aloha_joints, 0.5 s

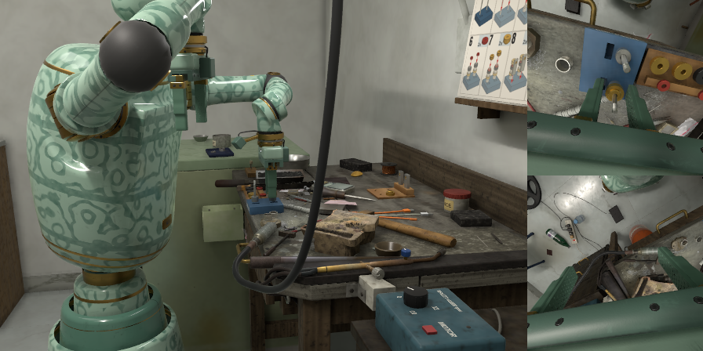R joints 124 49 -64 138 -98 133 -131, 295 -187 269, 0 0 -100, 0 100 0, 110. L joints 104 44 -99 132 -126 100 -104, 385 153 47, 0 0 -100, -31 95 1, 31. Torso joints 218. Base. Camera 598 -1123 376, -17 96 -22, 98 17 -2
[1.819, 0.763, -1.735, 2.306, -2.208, 1.750, -1.817, 0.28, 2.160, 0.857, -1.118, 2.414, -1.715, 2.322, -2.287, 1.00, 0.218, 0.000, 0.000, 0.000]

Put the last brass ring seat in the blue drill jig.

[1.889, 0.774, -1.690, 2.302, -2.128, 1.798, -1.863, 0.28, 2.160, 0.857, -1.118, 2.414, -1.715, 2.322, -2.286, 1.00, 0.218, 0.000, 0.000, 0.000]
